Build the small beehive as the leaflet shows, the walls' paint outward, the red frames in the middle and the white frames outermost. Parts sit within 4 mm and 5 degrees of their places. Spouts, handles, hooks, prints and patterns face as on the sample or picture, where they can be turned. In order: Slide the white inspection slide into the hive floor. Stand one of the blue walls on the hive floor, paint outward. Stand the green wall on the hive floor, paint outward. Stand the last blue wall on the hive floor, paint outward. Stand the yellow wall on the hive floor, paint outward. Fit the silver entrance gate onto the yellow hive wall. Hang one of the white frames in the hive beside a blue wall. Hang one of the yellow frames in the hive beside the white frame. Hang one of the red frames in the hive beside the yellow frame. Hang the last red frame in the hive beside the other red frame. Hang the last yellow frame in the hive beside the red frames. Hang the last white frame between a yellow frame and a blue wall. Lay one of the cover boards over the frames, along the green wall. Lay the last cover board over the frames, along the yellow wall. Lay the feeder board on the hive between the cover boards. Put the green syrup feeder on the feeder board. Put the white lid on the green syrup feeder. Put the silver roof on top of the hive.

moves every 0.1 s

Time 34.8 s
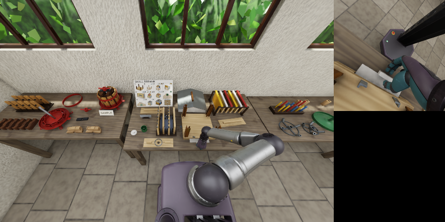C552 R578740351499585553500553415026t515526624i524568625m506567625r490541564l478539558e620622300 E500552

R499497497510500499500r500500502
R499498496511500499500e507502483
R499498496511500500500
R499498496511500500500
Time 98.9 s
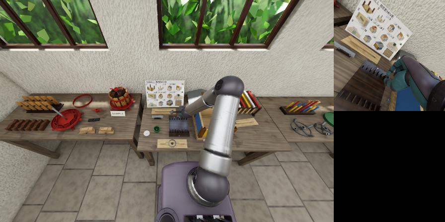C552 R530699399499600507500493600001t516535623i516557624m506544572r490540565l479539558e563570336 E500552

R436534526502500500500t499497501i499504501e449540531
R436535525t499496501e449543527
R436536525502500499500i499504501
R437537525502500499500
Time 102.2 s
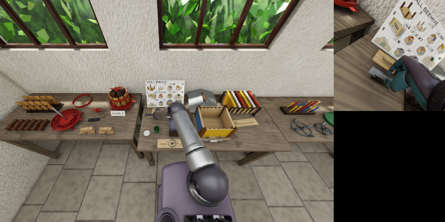C552 R478737423500599511500489599007t515531624i515562625m506544575r490540566l478539559e517619347 E500552

hold
Rt500504500i501494500
Rt500504500i501494500
Ri501494500
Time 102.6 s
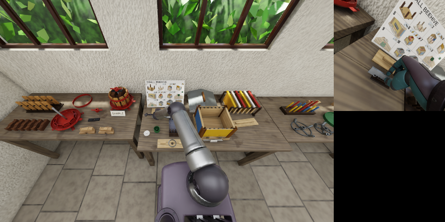C552 R478737423500599511500489599000t515536624i516556626m506544574r490540566l478539559e517619347 E500552

Rt500503500i501494499
Rt501500500i500497499
Rt501506498i501493497m500500499
R501496499t501512496i502489496m500500497r500500497l500500498
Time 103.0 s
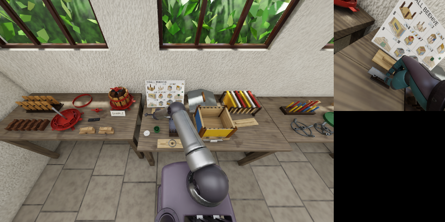C552 R478736423500599511500489599000t515536624i516553626m506544574r490540566l478539559e517619347 E500552

R501491499t501515495i502486495l501500497
R501480498m500500497r500500497
R502468497m500500497r500500497l501501498
R506452494i503486494m500500497r500500497l501500498
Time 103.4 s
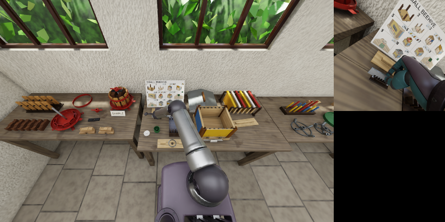C552 R478732423500599511500489599000t515537624i516552626m506544571r490540562l479540556e517614347 E500552

R512440490t502514495m500500497l500500498
R522435483m500500497r500500497l500500498
R532437475
R542445466m500500497r500501497l500501498e538434490
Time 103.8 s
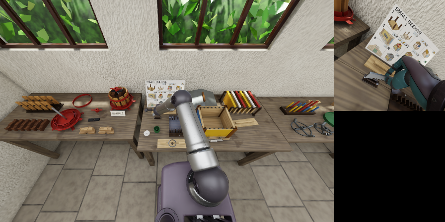C552 R483714419499599512500488599000t515538624i519552625m506544567r490540559l479540554e523595346 E500552

R550454460e544443489
R555463456t503514495m500500497l500501498e549450487
R558469454m500501498r499501499e550456485
R559472453500499500500e551461482
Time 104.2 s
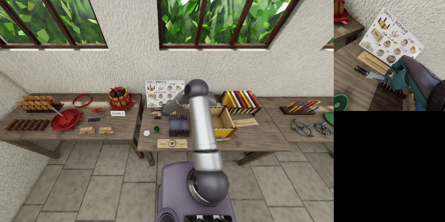C552 R498701407500599512500488599000t515538624i519552626m506544564r490541557l478541552e537578343 E500552

R560474453e552464479
R559474453501499500500t504514495m500501499r500501499l500501499e552467476
R560474454e551469473
R560474454502500500500
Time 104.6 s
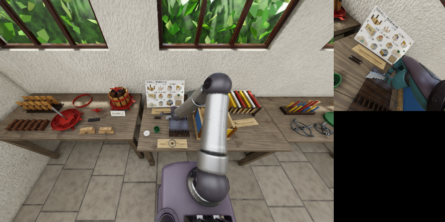C552 R517693393500599513499487599000t515538624i519552626m506545563r490542556l478542551e553567336 E500552

R561474455503500499500
R560474455504500499500
R561474456504499499500
R561475456505499500500e551478452
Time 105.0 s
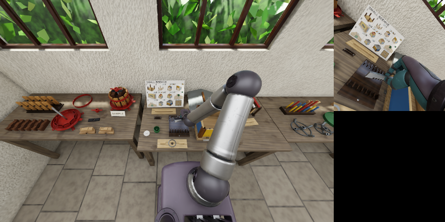C552 R535685379501599517498483599000t515538624i519552626m506546562r490542556l478542551e568558325 E500552

R562476456505499500500e551481447
R563481456506500500500e553488446
R564487457507500499500e553495446
R565499458509500499500
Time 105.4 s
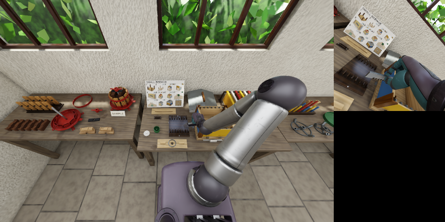C552 R555679367501597523498477597000t515538624i519552626m506546562r490542556l478542551e584553309 E500552

R565510460510500499500t505514495i500487495r500501500
R563523462510500499500
R560534465511499499500
R556543469511499499500
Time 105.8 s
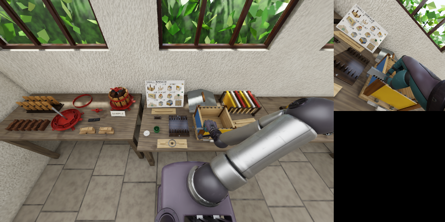C552 R575684356502594533498467594000t517538624i517552626m506546562r490543556l478542551e603562295 E500552

R554549473511499498500
R553552477511500498500
R553554481512500498500
R553554487513500498500e533570471
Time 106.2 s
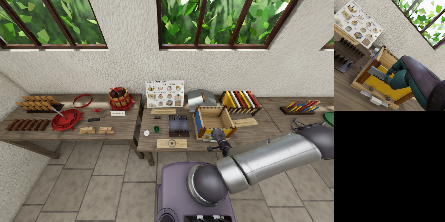C552 R592699349503589545497456590000t517538624i517552626m506546562r490543556l478542551e619582286 E500552

R551553493513499498500
R543545500512499498500
R533536504510500499500
R520522505
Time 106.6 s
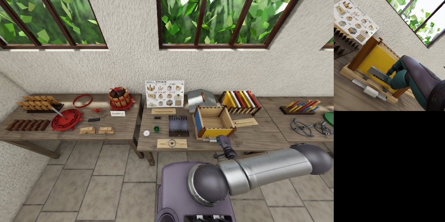C552 R606714349504583556495444583000t517538624i517552626m506546562r490543556l478542551e625602280 E500552

hold
hold
hold
R499500500
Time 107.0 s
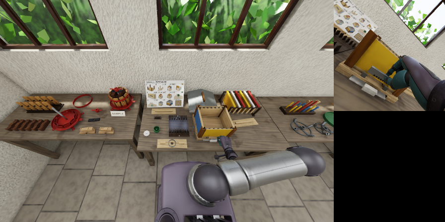C552 R609717350505581558496442581000t517538624i517552626m506546562r490543556l478542551e626606280 E500552

Rt502514495
R499500501
R500502506501500499500
R500506512502499499500
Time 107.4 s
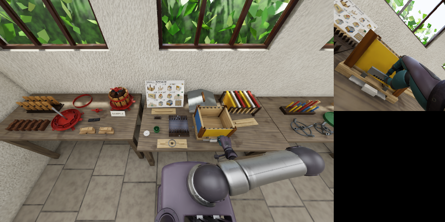C552 R609717351505581558496442581000t517538624i517552626m506546562r490543556l478542551e626607280 E500552

R501509516502499498500
R501511518503499499500
R501512517502500498500
R500513515
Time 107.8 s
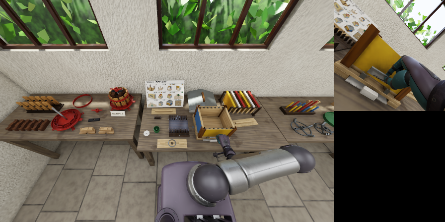C552 R610721356506579561494440580000t516538624i517552626m506546562r490543556l478542551e626611283 E500552

R499513511500500499500
R498513507499500500500
R497509504498500501500
R497506502498500503500
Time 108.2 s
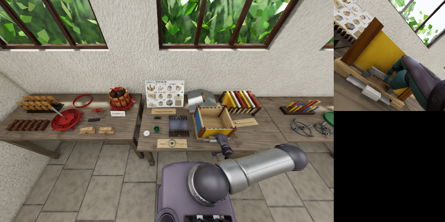C552 R610725359506580560494441580000t516538624i517552626m506546562r490543556l478542551e625615286 E500552

R498503501498500504500
R499502500498500504500
R501502500498500504500
R501502500498500503500
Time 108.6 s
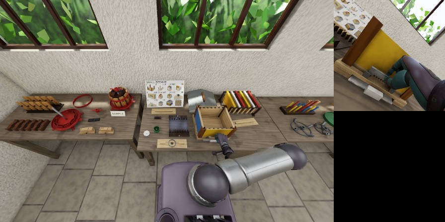C552 R610726359502582558497442582000t517538624i517552626m506546562r490543556l478542551e625615286 E500552

R502503500498500503500
R501503500497500501500
R501502500
hold
